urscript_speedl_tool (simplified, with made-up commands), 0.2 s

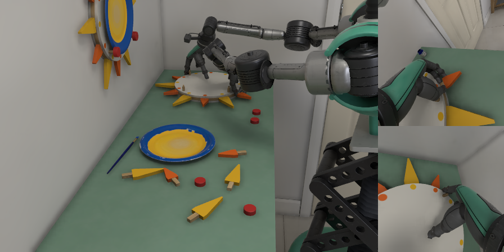R 21 565 1547, 13 98 -14, -61 19 77, 96, tips 15 -12 123, 25 113 121, 7 112 124, -10 40 66, -21 39 60. L 175 583 1395, 5 100 2, -75 5 -66, 11, tips 14 -36 123, 27 -66 126, 7 -59 123, -10 -43 56, -22 -42 51. Base. Camera 603, -1 46 89, 100 3 0

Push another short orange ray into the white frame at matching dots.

right: speedl(in_tool([0.000, 0.000, 0.000, 0.00, 0.00, 0.00]), a=5)
right: rq_move(1)
right: set_thumb([0.000, 0.000, 0.000])
right: set_index([0.000, -0.014, 0.008])
right: set_middle([-0.001, -0.013, 0.002])
right: set_ring([0.000, 0.000, 0.000])
right: set_little([0.000, 0.000, 0.000])
left: speedl(in_tool([-0.003, 0.002, 0.003, 0.00, 0.00, 0.00]), a=5)
left: rq_move(255)
left: set_thumb([0.000, 0.000, 0.000])
left: set_index([0.000, 0.000, 0.000])
left: set_middle([0.000, 0.000, 0.000])
left: set_ring([0.000, 0.000, 0.000])
left: set_little([0.000, 0.000, 0.000])
set_base([0.000, 0.000, 0.00])
